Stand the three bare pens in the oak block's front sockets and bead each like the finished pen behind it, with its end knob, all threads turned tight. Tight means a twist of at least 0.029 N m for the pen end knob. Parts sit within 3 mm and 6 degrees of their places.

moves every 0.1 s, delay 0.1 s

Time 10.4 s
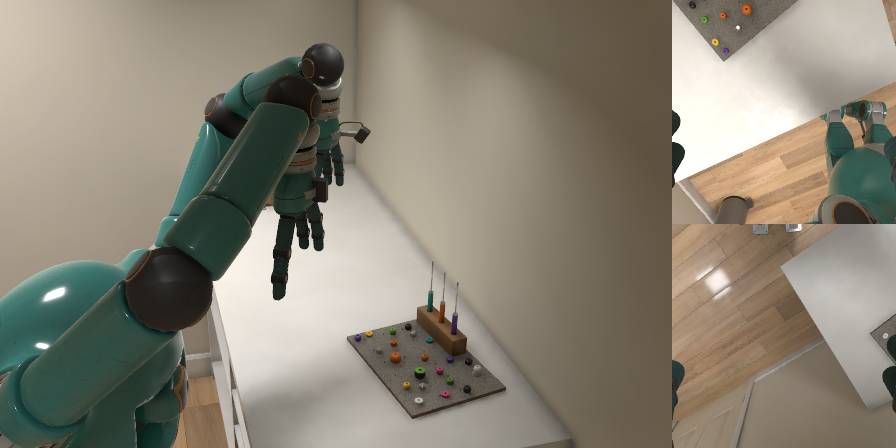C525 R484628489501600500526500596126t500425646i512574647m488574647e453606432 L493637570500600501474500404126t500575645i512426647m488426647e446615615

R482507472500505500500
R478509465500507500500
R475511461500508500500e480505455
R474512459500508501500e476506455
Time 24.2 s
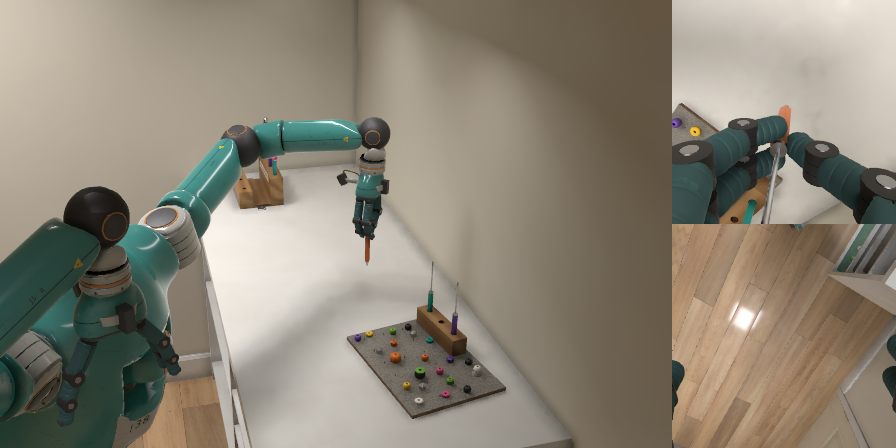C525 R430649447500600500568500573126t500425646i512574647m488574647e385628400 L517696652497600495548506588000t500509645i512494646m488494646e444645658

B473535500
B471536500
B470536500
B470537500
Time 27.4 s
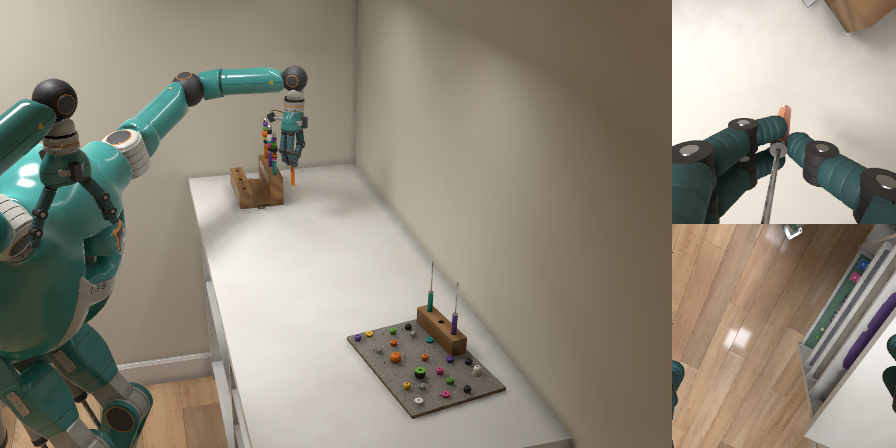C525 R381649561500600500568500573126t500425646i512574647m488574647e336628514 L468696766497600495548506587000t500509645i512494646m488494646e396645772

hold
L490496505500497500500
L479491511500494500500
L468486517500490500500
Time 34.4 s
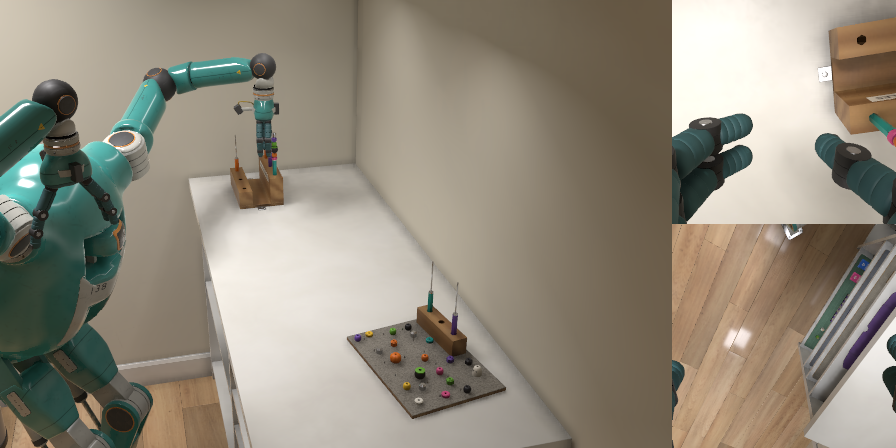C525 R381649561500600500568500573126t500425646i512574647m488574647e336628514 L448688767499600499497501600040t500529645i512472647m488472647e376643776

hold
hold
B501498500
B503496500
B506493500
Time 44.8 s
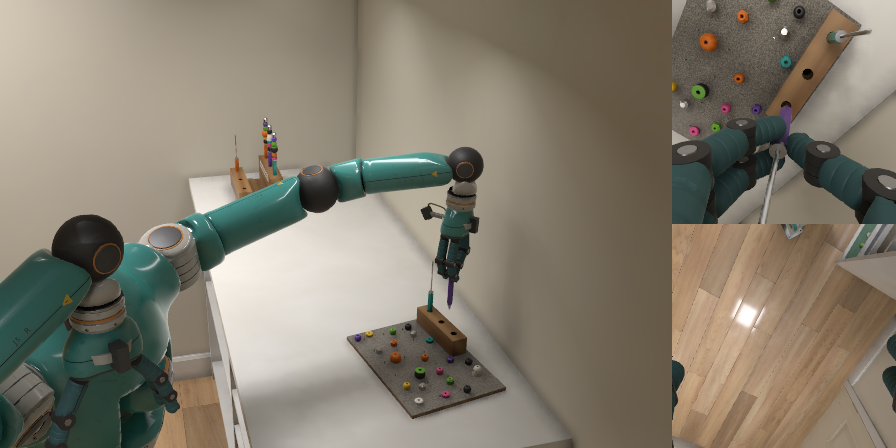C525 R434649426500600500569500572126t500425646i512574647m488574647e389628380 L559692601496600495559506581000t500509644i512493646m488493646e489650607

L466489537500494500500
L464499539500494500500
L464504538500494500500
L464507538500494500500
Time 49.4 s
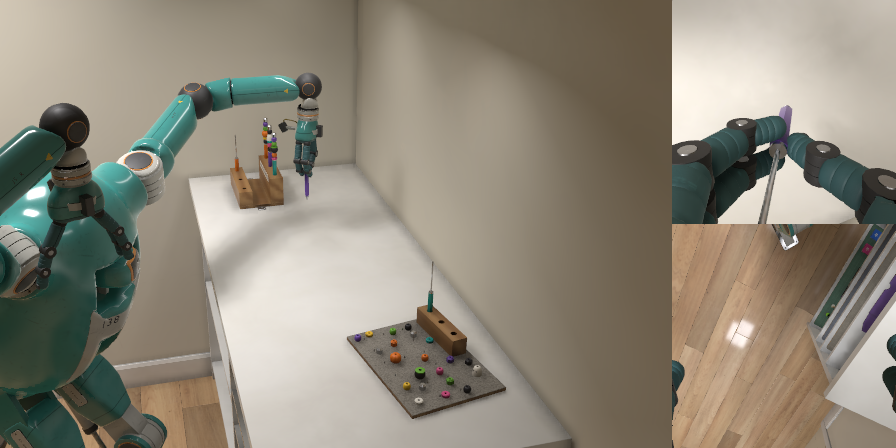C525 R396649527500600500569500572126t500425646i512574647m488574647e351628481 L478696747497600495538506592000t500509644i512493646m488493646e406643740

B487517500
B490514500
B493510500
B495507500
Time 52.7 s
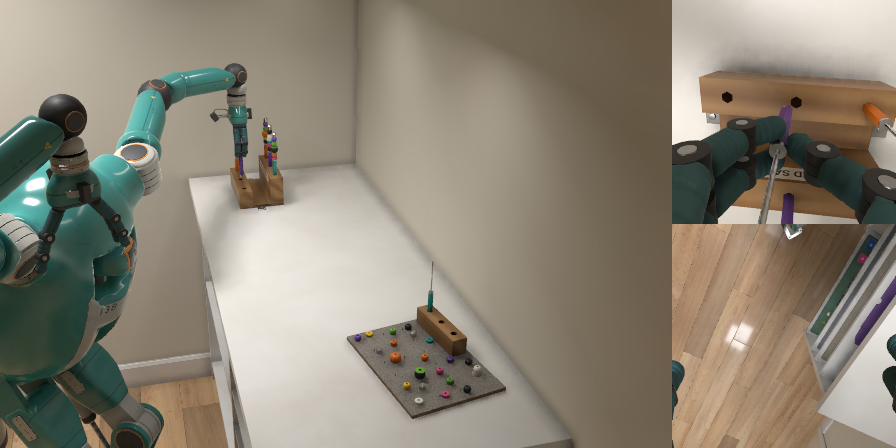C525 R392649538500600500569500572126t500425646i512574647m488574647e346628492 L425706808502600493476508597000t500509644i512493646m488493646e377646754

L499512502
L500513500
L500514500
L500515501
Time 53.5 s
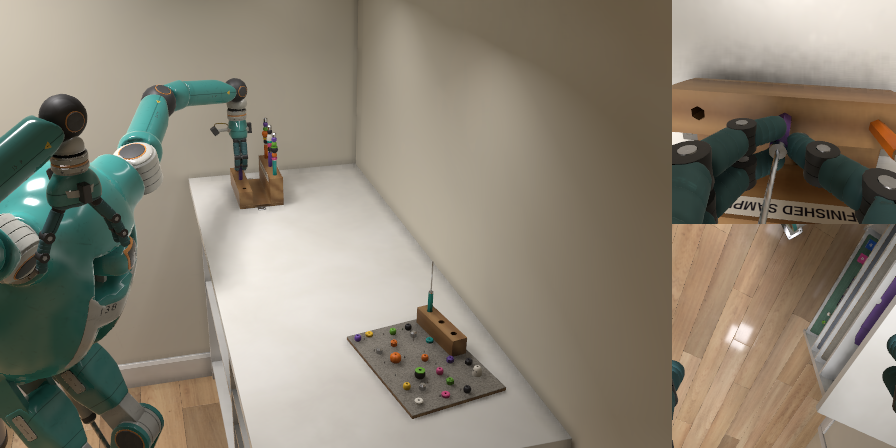C525 R392649538500600500569500572126t500425646i512574647m488574647e346628492 L424717810502600492476508597000t500509644i512493646m488493646e379650755

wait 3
Lt500497499i500503499m500502499
Lt500501500i500501500m500500501
Lt500502500i500498500m500498500
Lt500503500i500497500m500497500
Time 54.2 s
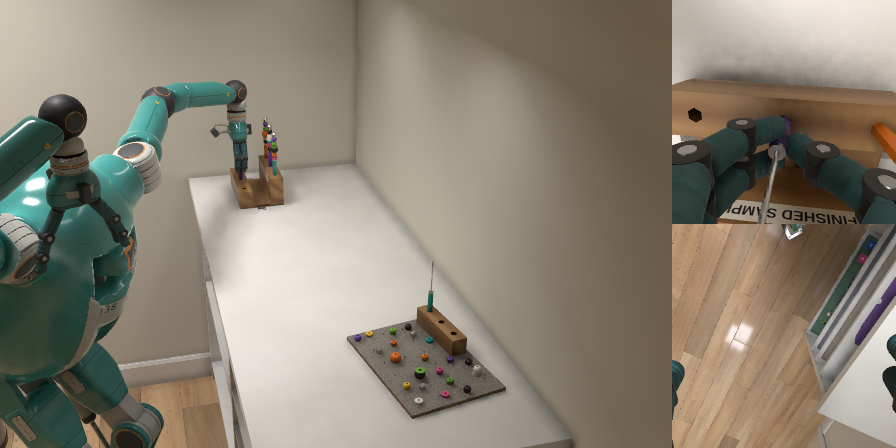C525 R391649538500600500569500572126t500425646i512574647m488574647e346628492 L424718810502600492476508597000t500509644i512493646m488493646e378651756

Lt500503500i500495500m500496500
Lt500508500i500489500m500489500
Lt500508501i500488501m500489501
Li500492501
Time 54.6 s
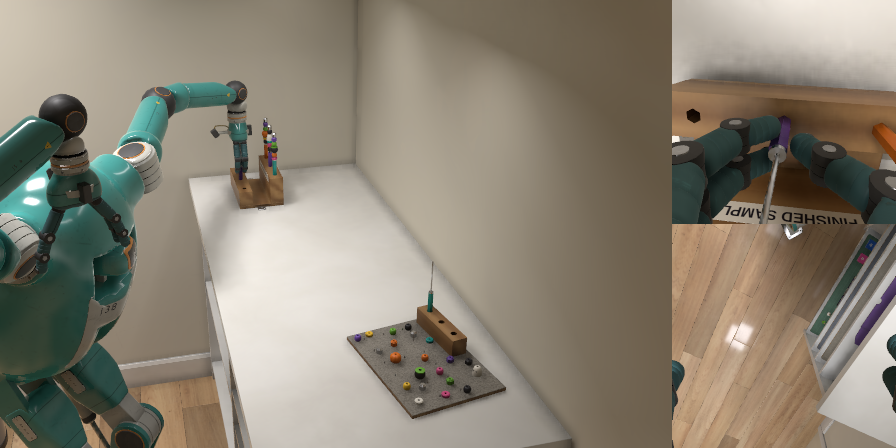C525 R392649538500600500569500572126t500425646i512574647m488574647e346628492 L425719810502600492476508597008t500514644i512488646m488489646e378651756

Lt500504501
hold
hold
hold
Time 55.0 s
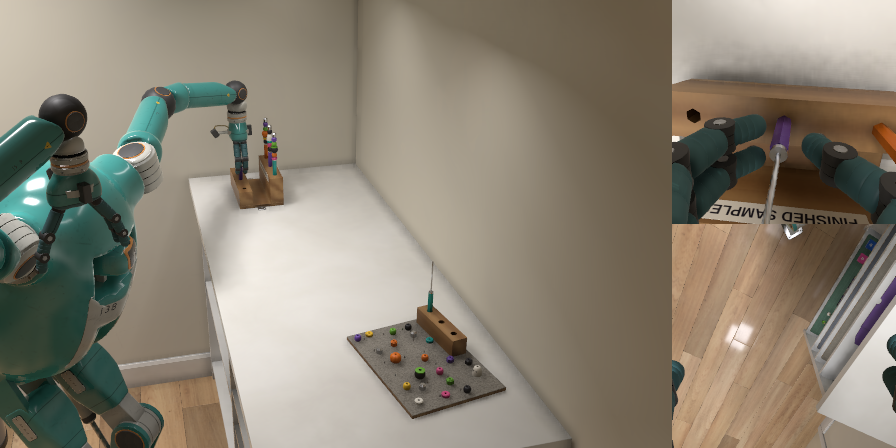C525 R392649538500600500569500572126t500425646i512574647m488574647e346628492 L425719810502600492476508597023t500521645i512480646m488480646e378651756

L500494500t500508500i500491500m500491500
L500484500501500500500
L500472500502500500500i500493500m500493500
L499461499503500501500t500503500
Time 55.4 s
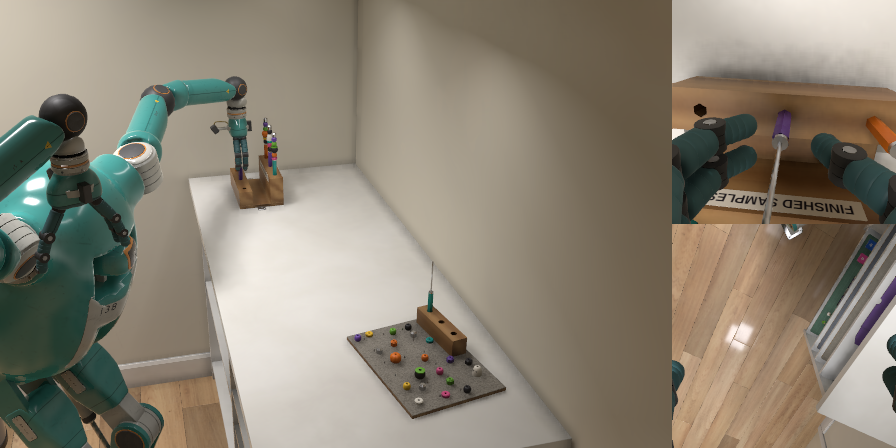C525 R392649538500600500569500572126t500425646i512574647m488574647e346628492 L425714810502600493476507597037t500527645i512473647m488473647e378649755

L500454498504500501500e496484495
L501450497504500501500e498485495
L507458488503501501500
L517474473501503501500
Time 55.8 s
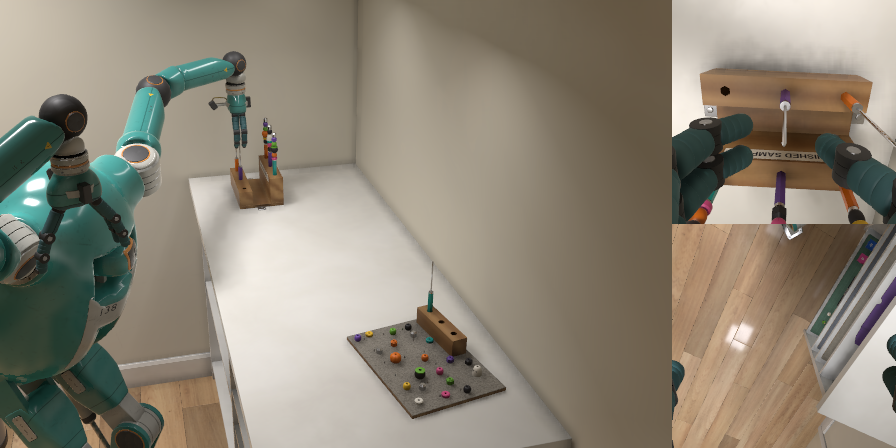C525 R392649538500600500569500572126t500425646i512574647m488574647e347628492 L425693809501600499476501597040t500529645i512472647m488472647e376642753

L526488462500505501500
L529496458500506500500
L529499457500506500500e499498499
L529500457499506500500e504501501
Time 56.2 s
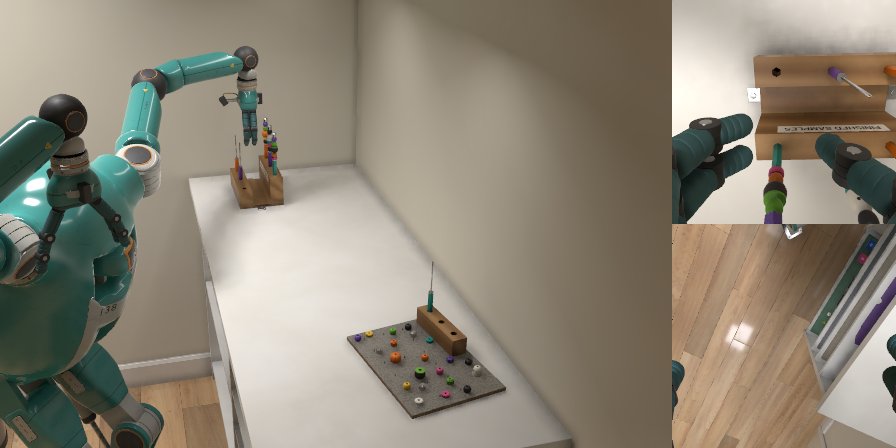C525 R392649538500600500569500572126t500425646i512574647m488574647e346628492 L436689793500600500484500599040t500529645i512472647m488472647e374637751

L530500456499506500500e509500501
L530500456499506500500e512499500
L530500456499506500500e516500500
L529500457499505500500e519502501
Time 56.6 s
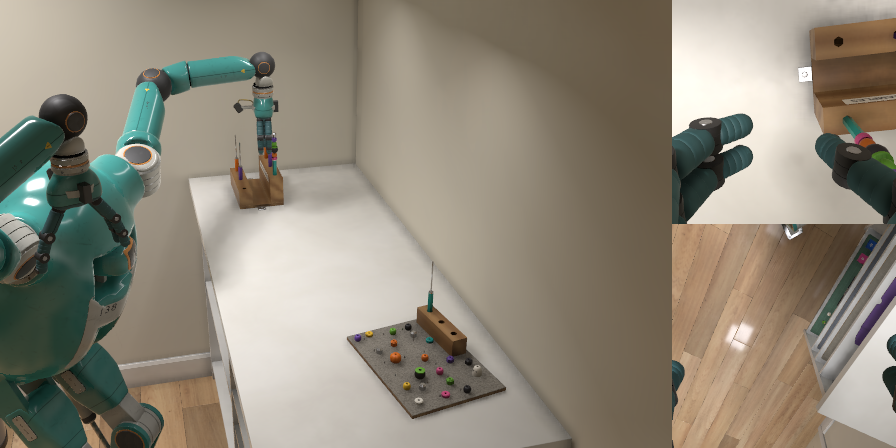C525 R392649538500600500569500572126t500425646i512574647m488574647e346628492 L449689773500600500493500600040t500529645i512472647m488472647e377637751

L528500459499505500500
L526499462499505500500
L520500469499504500500
L514500478499503500500
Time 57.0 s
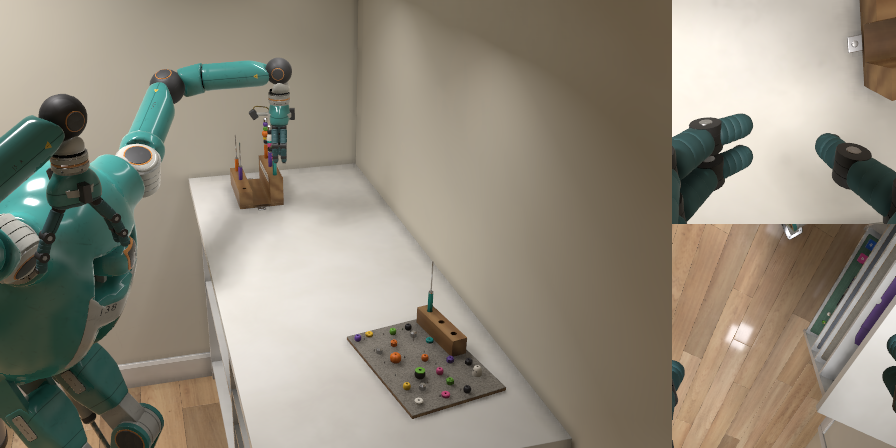C525 R392649538500600500569500572126t500425646i512574647m488574647e346628492 L461688756499600499501501600040t500529645i512472647m488472647e386638752

L508500488
L504500495500501500500
hold
hold
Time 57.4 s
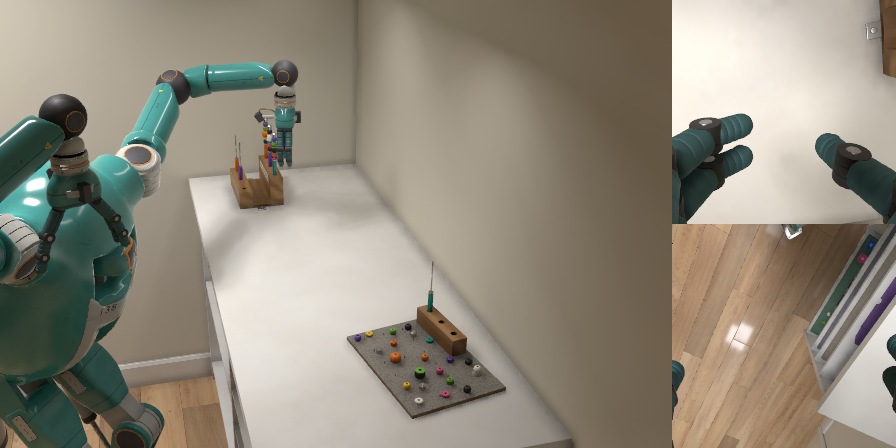C525 R392649538500600500569500572126t500425646i512574647m488574647e346628492 L464688751499600499503501600040t500529645i512472647m488472647e390638751

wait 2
B501499500
B503497500
B506493500
B509488500
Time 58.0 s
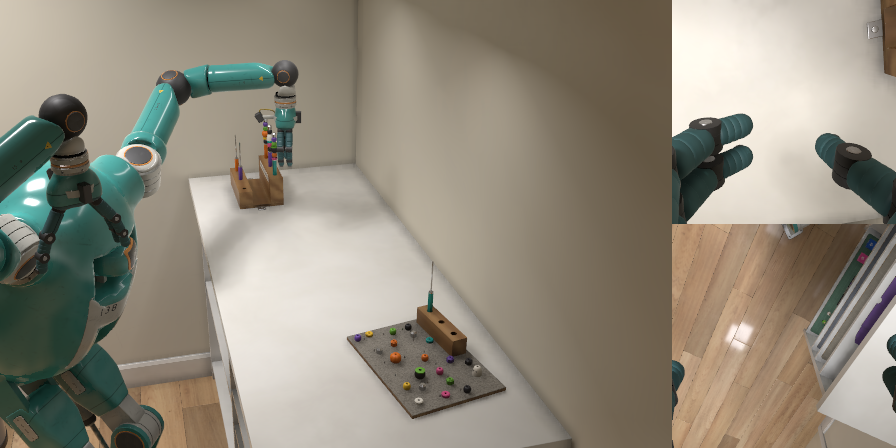C525 R392649538500600500569500572126t500425646i512574647m488574647e347628491 L464688751499600499503501600040t500529645i512472647m488472647e391638751

B513484500
B516480500
B518477500
B521474499
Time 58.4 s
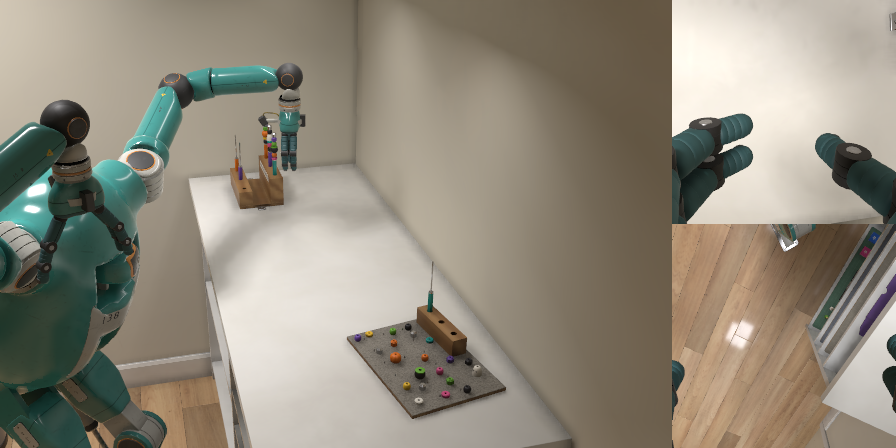C525 R396649529500600500569500572126t500425646i512574647m488574647e350628484 L468688742499600499503501600040t500529645i512472647m488472647e394638743

B523471499
B525468500
B527466500
B529465500
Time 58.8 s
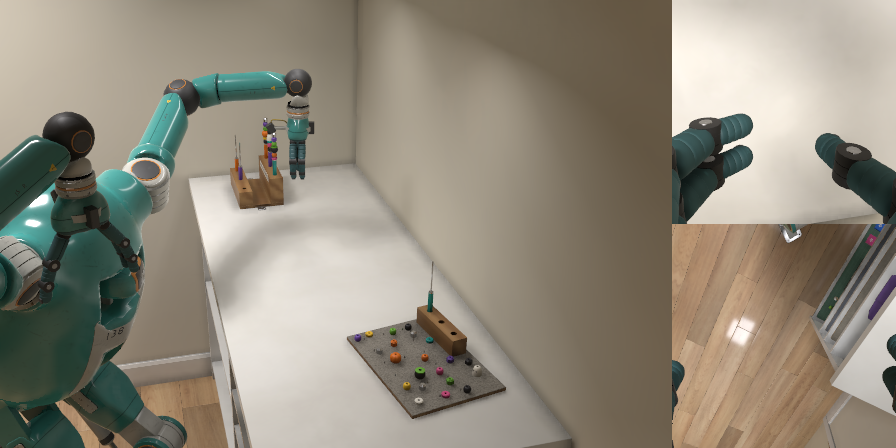C525 R402649513500600500570500572126t500425646i512574647m488574647e356628469 L475688726499600499503501600040t500529645i512472647m488472647e400638728

B529464499
B530463499
B530462500
B530462500
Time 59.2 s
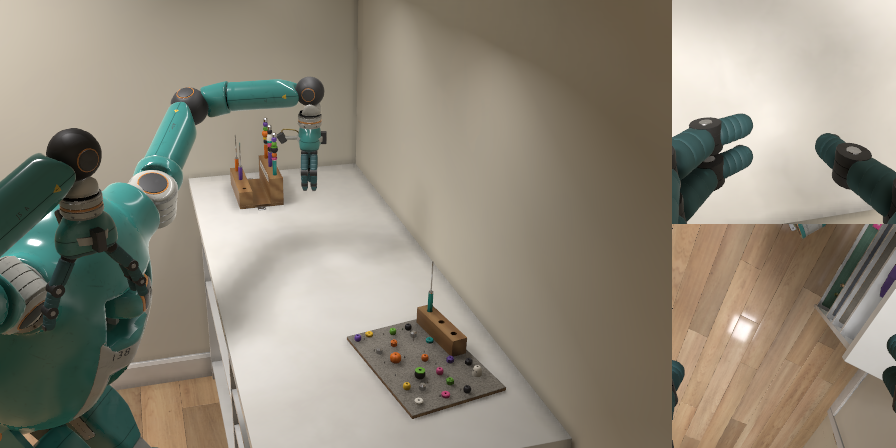C525 R410649494500600500570500572126t500425646i512574647m488574647e364628450 L483688706499600499503501600040t500529645i512472647m488472647e408638709

B530463500
B529464499
B528465499
B527467500
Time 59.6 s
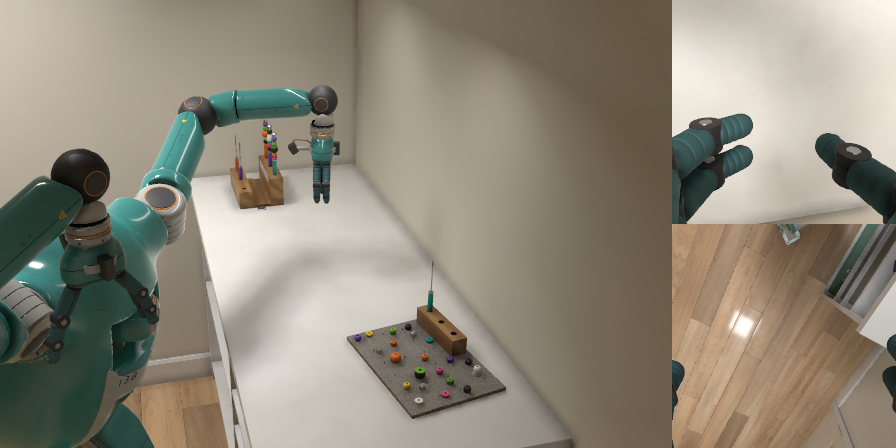C525 R418649474500600500570500572126t500425646i512574647m488574647e372628430 L491688687499600499503501600040t500529645i512472647m488472647e416638690

B525469500
B522472500
B520475500
B518478500
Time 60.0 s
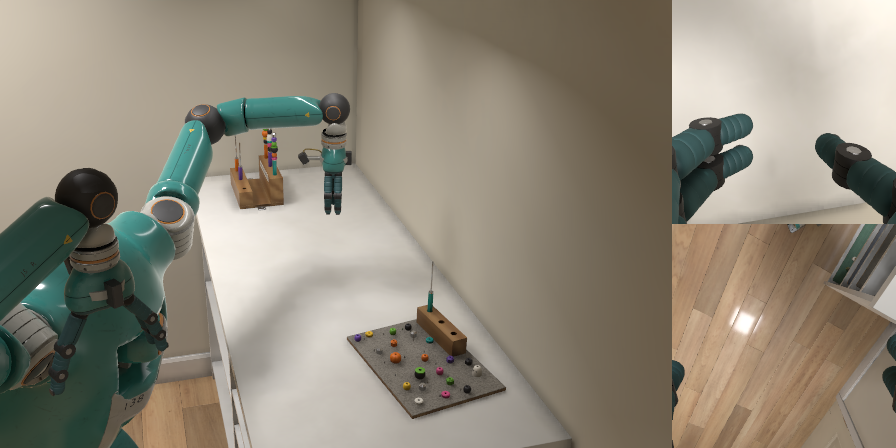C525 R424649458500600500570500572126t500425646i512574647m488574647e378628414 L498688671499600499503501600040t500529645i512472647m488472647e423638673

B515481499
B512484500
B509489500
B506493500
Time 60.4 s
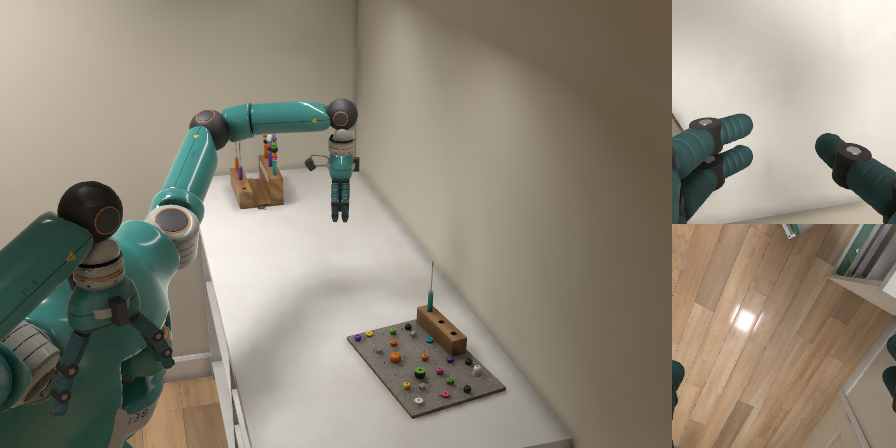C525 R428649449500600500570500572126t500425646i512574647m488574647e382628404 L502688661499600499503501600040t500529645i512472647m488472647e427638663

hold
hold
hold
hold
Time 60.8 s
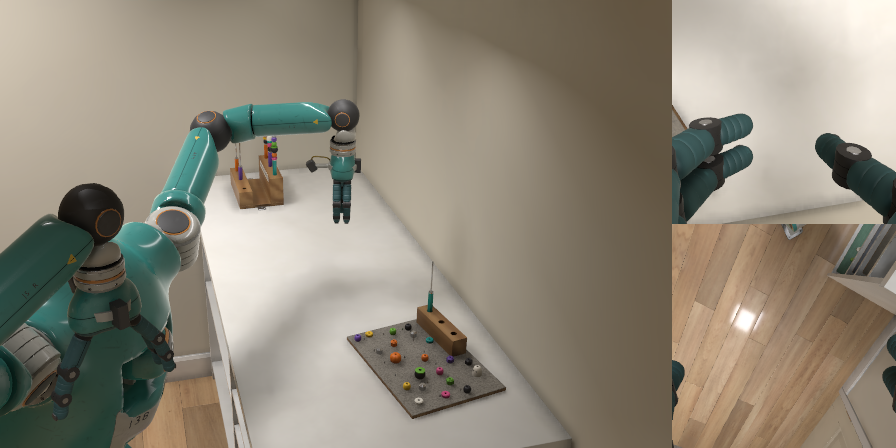C525 R429649448500600500570500572126t500425646i512574647m488574647e383628402 L502688660499600499503501600040t500529645i512472647m488472647e428638661

hold
L508500493500503500500
L517500486500506500500
L527500478499509501500
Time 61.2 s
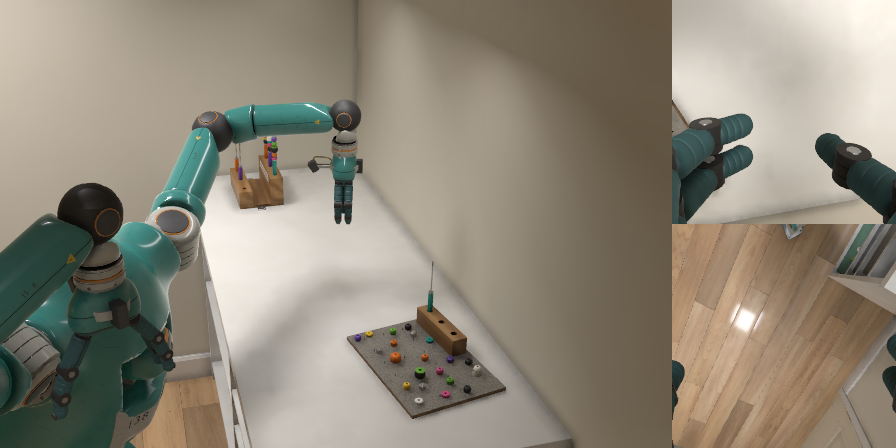C525 R428649448500600500570500572126t500425646i512574647m488574647e383628402 L504688658499600499506501600040t500529645i512472647m488472647e430638661

L533499473499511501500
L537500469499512500500
L539500467499513500500
L540499467498514500500
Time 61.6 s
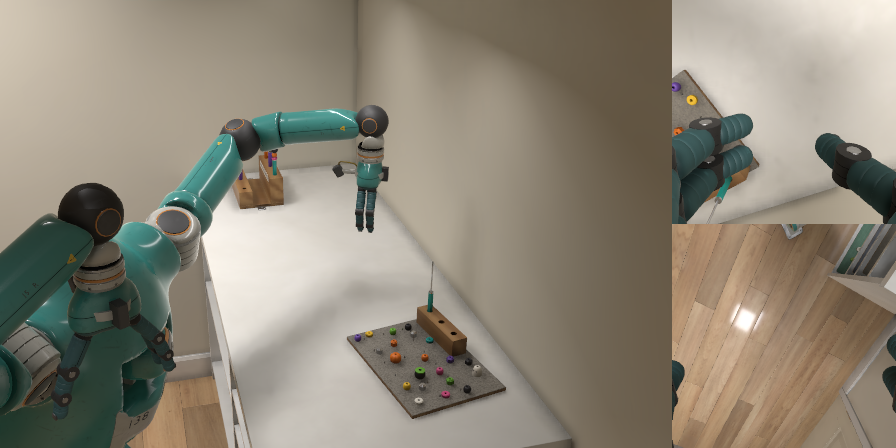C525 R429649448500600500570500572126t500425646i512574647m488574647e383628402 L519688646498600498523503597040t500529645i512472647m488472647e445642658

L540499467498514500500
L540500467499513500500
L540500467499513500500e543508469
L539500467499514500500
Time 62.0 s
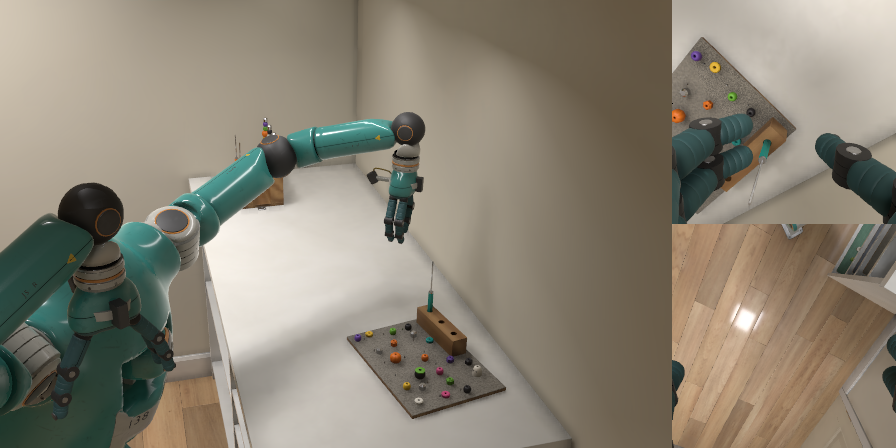C525 R429649448500600500570500572126t500425646i512574647m488574647e383628402 L537687632497600496543505590040t500529645i512472647m488472647e466648649

L537502468499513500500
L530514474499510500500
L521524483499507499500
L511531493500504499500
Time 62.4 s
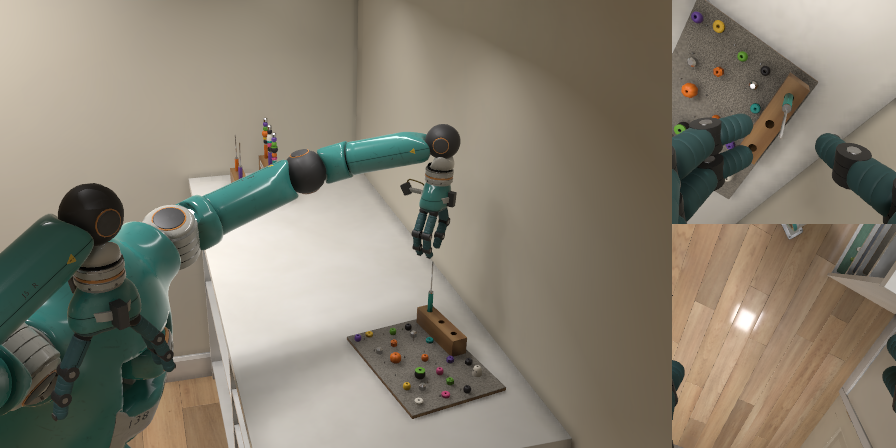C525 R429649448500600500570500572126t500425646i512574647m488574647e383628402 L552691620495600495558507581040t500529645i512472647m488472647e482651634

L504533498
L501533500
L500531501
L500526500
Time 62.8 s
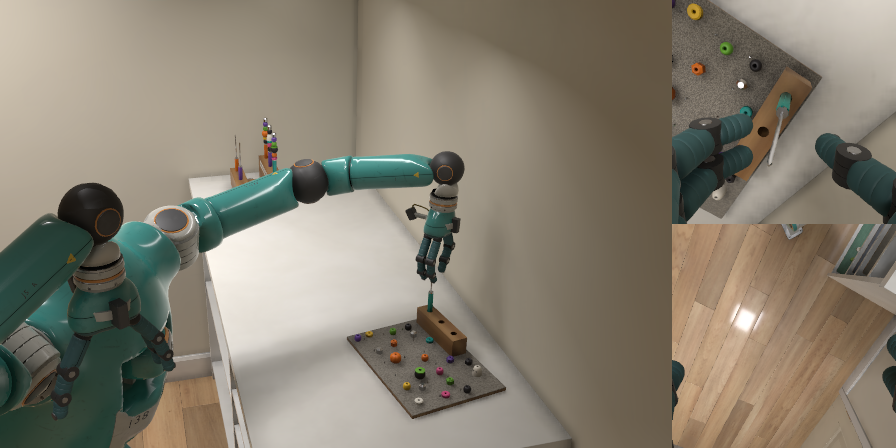C525 R429649448500600500570500572126t500425646i512574647m488574647e383628402 L554705619496600495560506580040t500529645i512472647m488472647e483657633

L500519500
L500510500
L500503500
hold
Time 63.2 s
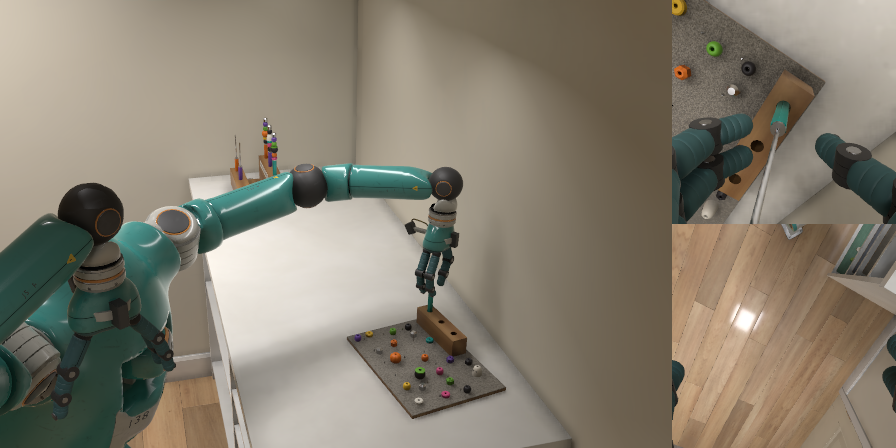C525 R429649448500600500570500572126t500425646i512574647m488574647e383628402 L554712618496600495560507580040t500529645i512472647m488472647e483660635

hold
L498505501t500495500i500505500m500505500
L496510501500501500500t500491500i500509500m500509500
L497512501t500496500i500502500m500502500
L499510501500501500500t500496499i500504499m500504499
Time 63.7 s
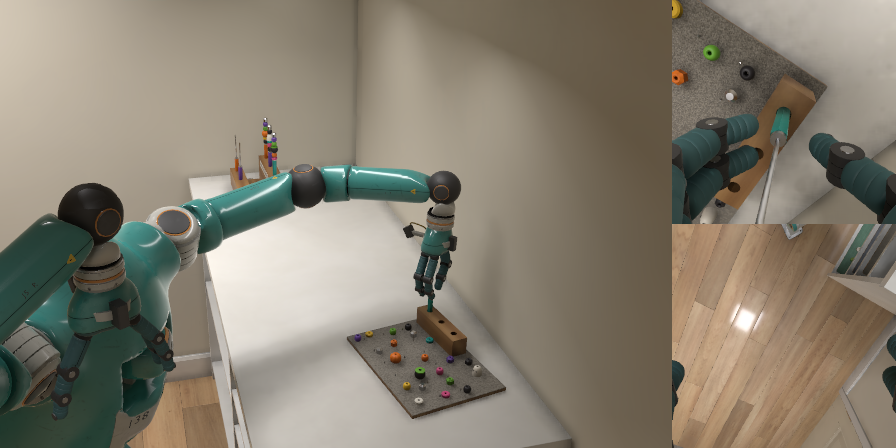C525 R429649448500600500570500572126t500425646i512574647m488574647e383628402 L553715619496600495560507579029t500523645i512477647m488477647e482660636

Lt500497500i500503500m500503500
Lt500496500i500505500m500505500
Lt500496500
Lt500496500i500505500m500505500
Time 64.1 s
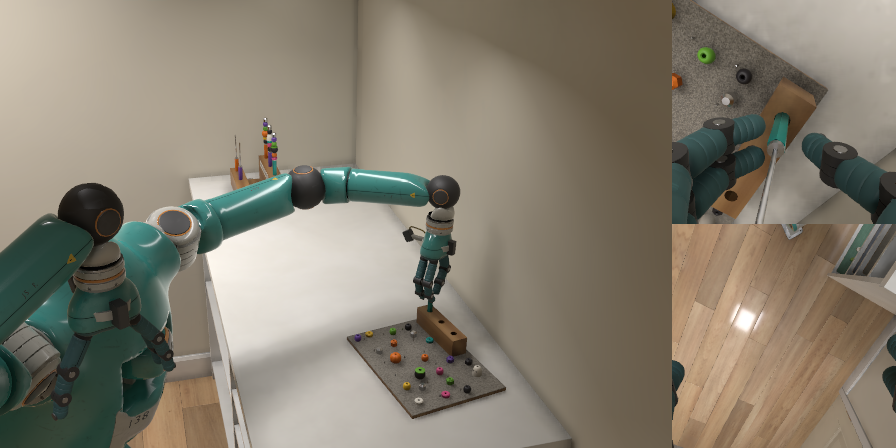C525 R429649448500600500570500572126t500425646i512574647m488574647e383628402 L553717619496600495561507579022t500520645i512481646m488481646e482661636

Lt500496500i500505500m500505500
Lt500496500i500505500m500505500
Lt500496500i500505500m500505500
Lt500496500i500505500m500505500
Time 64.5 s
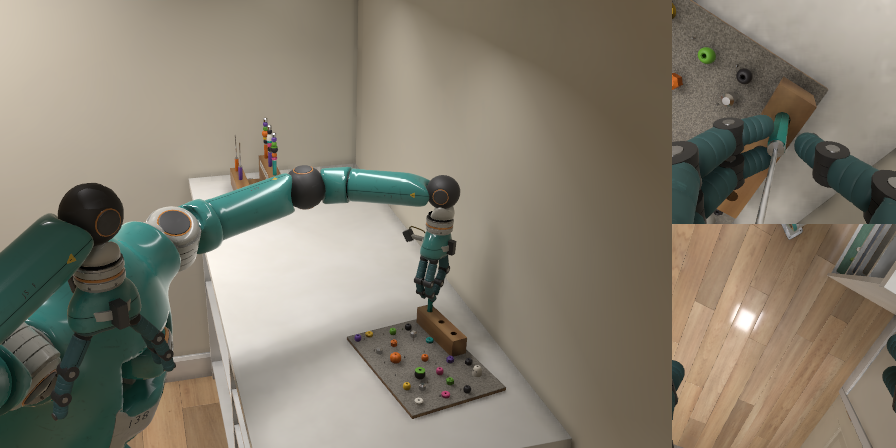C525 R429649448500600500570500572126t500425646i512574647m488574647e383628402 L553717619496600495561507579012t500515645i512486646m488486647e482661636

Lt500496500i500505500m500505500
Lt500496500i500505500m500505500
Lt500496500i500505500m500505500
Lt500498500i500505500m500505500
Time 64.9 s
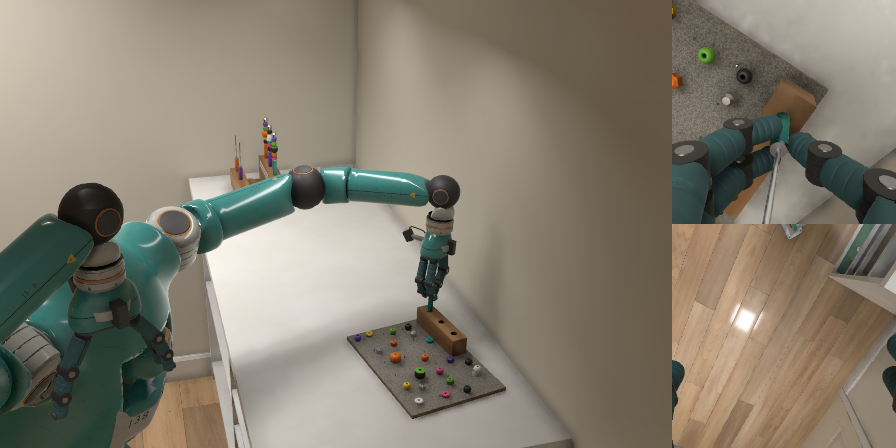C525 R429649448500600500570500572126t500425646i512574647m488574647e383628402 L553717619496600495561507579002t500511645i512491647m488491647e482661636

Lt500498499i500502499m500502499
L500501500t500495498i500503498m500503498
Lt500492496i500505497m500505497
hold
Lt500492497i500506498m500506498
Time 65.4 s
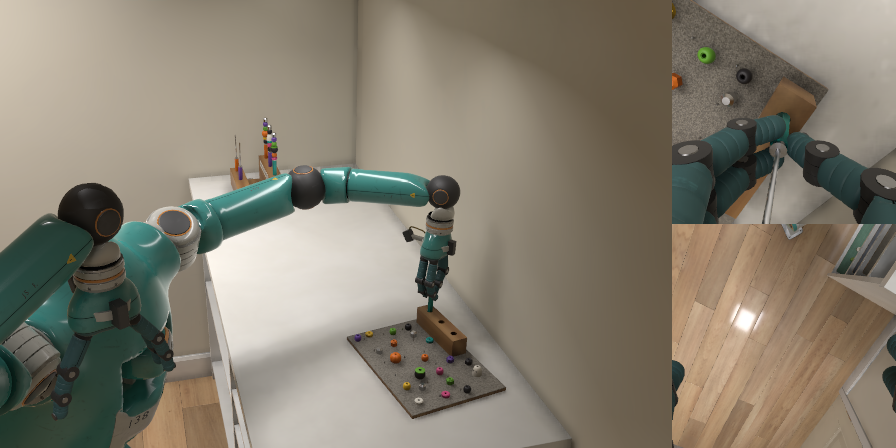C525 R429649448500600500570500572126t500425646i512574647m488574647e383628402 L553717619496600495561507579000t500509645i512493646m488493646e482661636

hold
hold
L499490500i500506497m500506497
L499480500
L500472500
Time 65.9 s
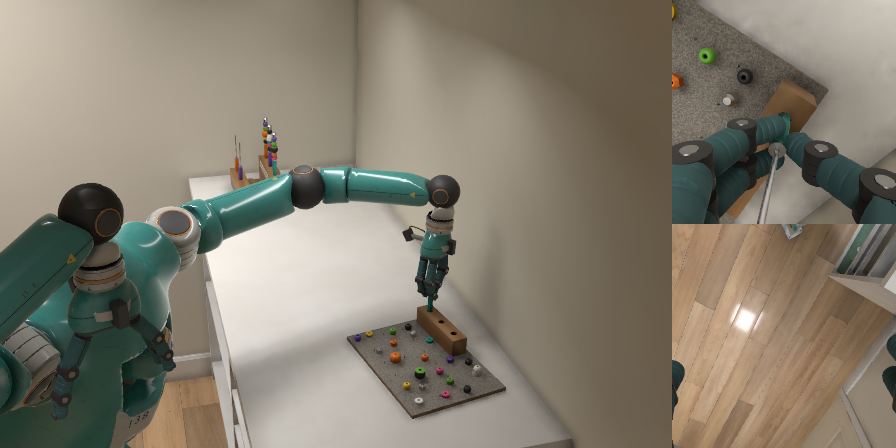C525 R429649448500600500570500572126t500425646i512574647m488574647e383628402 L552716619496600495561507579000t500509645i512493647m488493647e482661636

L499469501
L496466506500499500500
L490466513500498500500
L481478526500496500500
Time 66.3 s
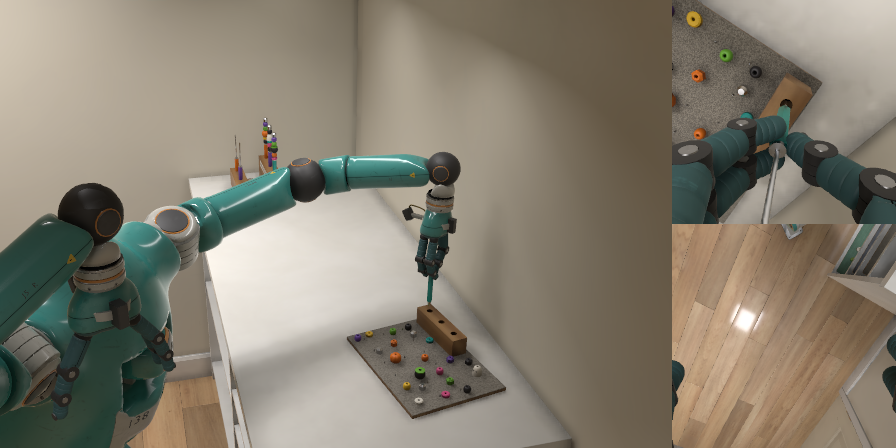C525 R429649448500600500570500572126t500425646i512574647m488574647e383628402 L552702620496600495560506579000t500509645i512493646m488493646e481656636

L473492538500494500500
L469499545500493500500
L467501545500493500500
L468501545500493500500
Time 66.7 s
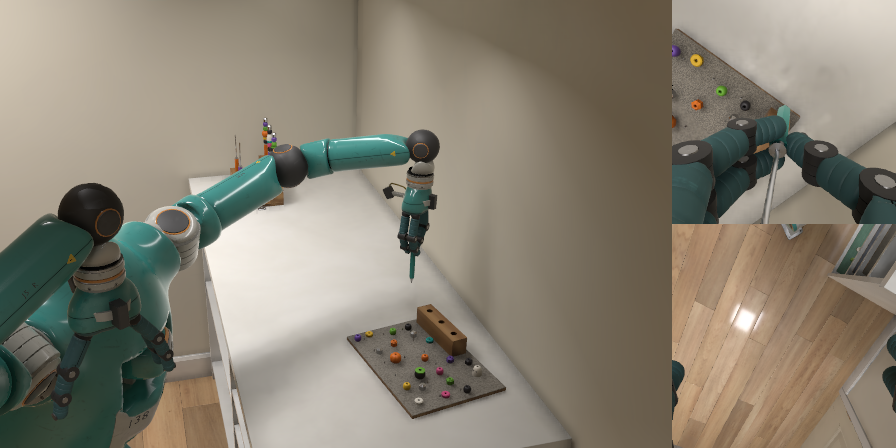C525 R429649448500600500570500572126t500425646i512574647m488574647e383628402 L541697635497600495554506584000t500509645i512493646m488493646e470652647

L468501544501494500500
L468501544501494500500
L468501544500493500500
L471501542500493500500
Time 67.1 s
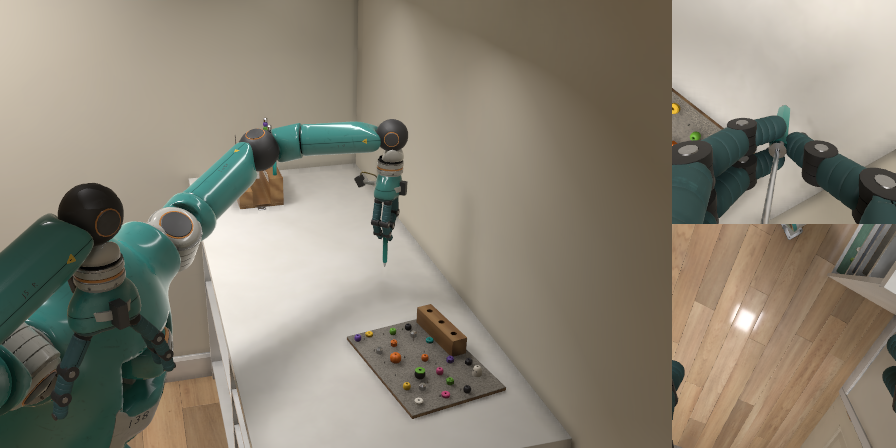C525 R429649448500600500570500572126t500425646i512574647m488574647e383628402 L526697654497600495545505589000t500509645i512493646m488493646e454646656

L474502538500494500500e477493507
L480501529500496500500e483496505
L486500519500497500500
L493500509
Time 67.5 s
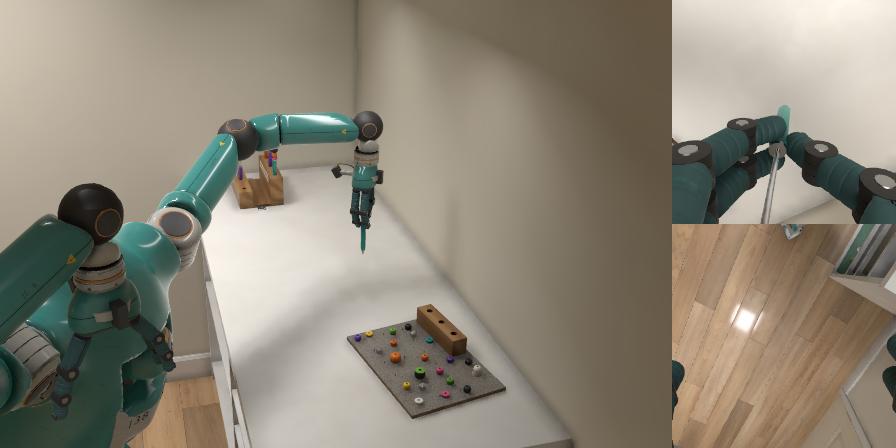C525 R428649448500600500570500572126t500425646i512574647m488574647e383628402 L515698670498600494537506593000t500509645i512493646m488493646e443642659

L498501502
hold
hold
hold
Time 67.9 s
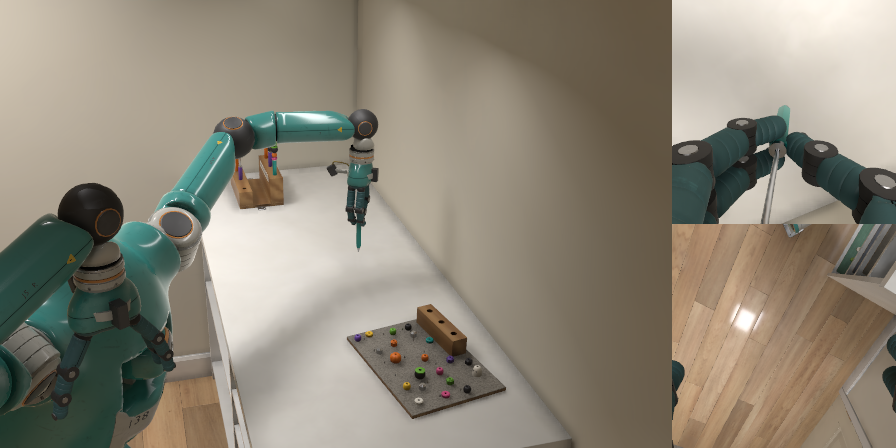C525 R429649448500600500570500572126t500425646i512574647m488574647e383628402 L513698673498600495536506593000t500509645i512493646m488493646e441641659

B498503500
B494507500
B490512500
B486517500
B482522500
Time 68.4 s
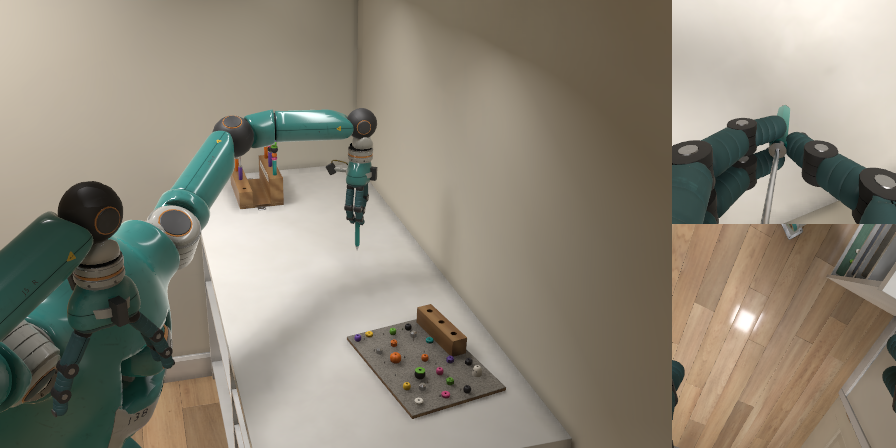C525 R427649451500600500570500572126t500425646i512574647m488574647e382628405 L512698676498600495536506593000t500509645i512493646m488493646e440641662

L500500501 B479525500
B476528500
B474531500
B472534499
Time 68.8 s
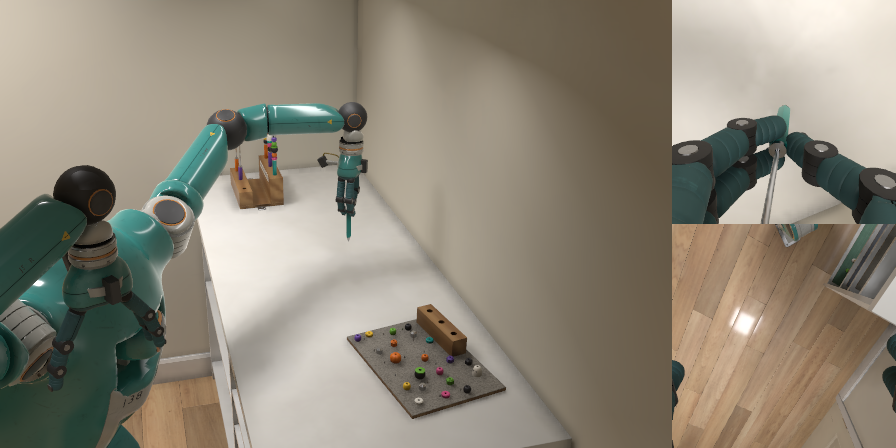C525 R422649464500600500570500572126t500425646i512574647m488574647e376628418 L506698689498600495536506593000t500509645i512493646m488493646e435641675

B470536499
B470536500
B470536500
B470536500
